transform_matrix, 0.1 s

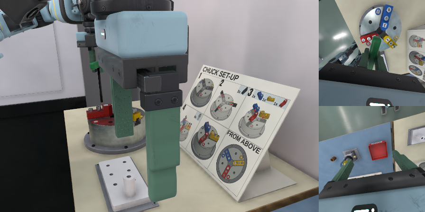R 312 -388 300, 0 0 -100, 0 100 0, 110. L 365 275 274, 0 0 -100, 86 -51 1, 17. Base. Camera 255 -598 413, 34 89 -31, 93 -36 -2
right matrix: -1.000 -0.001 0.000 0.312 -0.001 1.000 0.000 -0.388 0.000 0.000 -1.000 0.300; gripper: 0.110
left matrix: 0.509 0.861 0.005 0.365 0.861 -0.509 -0.003 0.275 0.000 0.005 -1.000 0.274; gripper: 0.017
base: 0.000 0.000 0.000

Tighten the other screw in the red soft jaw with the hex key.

right matrix: -1.000 -0.001 0.000 0.312 -0.001 1.000 -0.001 -0.388 0.000 -0.001 -1.000 0.300
left matrix: 0.500 0.866 0.005 0.365 0.866 -0.500 -0.007 0.275 -0.004 0.008 -1.000 0.274; gripper: 0.000
